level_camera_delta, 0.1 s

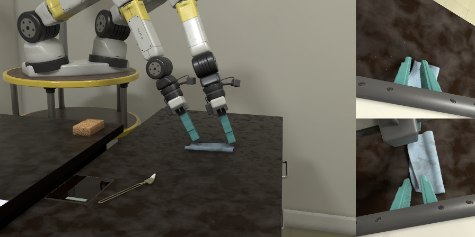R 63 401 1335, 47 85 -22, -10 -20 -97, 22. L 184 402 1317, 35 91 -22, -11 -20 -97, 22. Camera 433, 0 25 97, 100 -2 0

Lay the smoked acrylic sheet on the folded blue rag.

R502500516500500500500 L502500516500500500501
